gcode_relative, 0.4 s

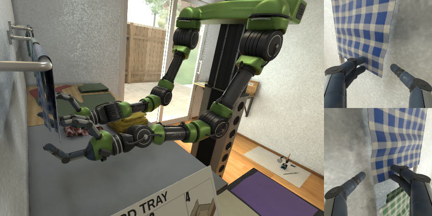R 815 -66 1134, 85 0 53, -53 0 85, 55, tips 0 -36 146, 12 36 147, -12 35 147. L 811 160 1143, 85 0 53, 53 0 -85, 55, tips 0 36 145, 12 -36 146, -12 -35 147. Base. Camera 842 583 1382, -58 -73 -36, -80 58 12

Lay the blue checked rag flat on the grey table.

T1 G91 G1 X0.1 Y-0.9 Z1.0 A0.0 B0.0 C0.0 S55.2
T2 G91 G1 X-0.4 Y-0.1 Z0.3 A0.0 B0.0 C0.0 S54.9
